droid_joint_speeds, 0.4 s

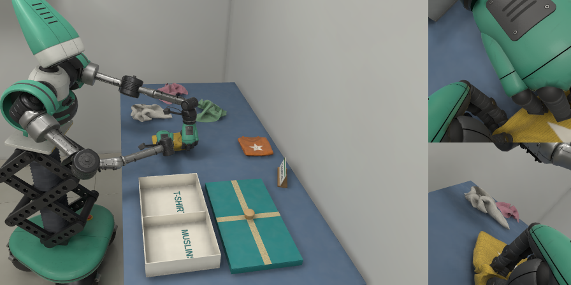R joints 61 24 -57 72 117 -68 -79, 506 44 34, -11 49 -86, -18 84 51, 3, tips 15 34 125, 22 51 126, 5 53 127, -13 49 123, -27 49 109. L joints 82 4 -61 42 63 -90 -45, 615 65 34, -12 49 -86, -19 84 51, 2, tips 16 -37 125, 22 -55 126, 5 -53 126, -12 -47 122, -28 -49 110. Torso joints 207. Base. Camera 738 -1452 990, 1 85 -52, 100 3 7

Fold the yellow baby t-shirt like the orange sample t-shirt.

[-0.01, 0.00, 0.00, 0.00, 0.00, 0.00, -0.01, 1.00, 0.000, 0.000, 0.000, 0.000, 0.000, 0.000, 0.000, 0.000, 0.000, 0.000, 0.000, 0.000, 0.000, 0.000, 0.000, 0.00, 0.00, 0.01, -0.01, 0.00, 0.01, -0.01, 1.00, 0.000, 0.000, 0.000, 0.000, 0.000, 0.000, 0.000, 0.000, 0.000, 0.000, 0.000, 0.000, 0.000, 0.000, 0.000, 0.000, 0.000, 0.000, 0.000]
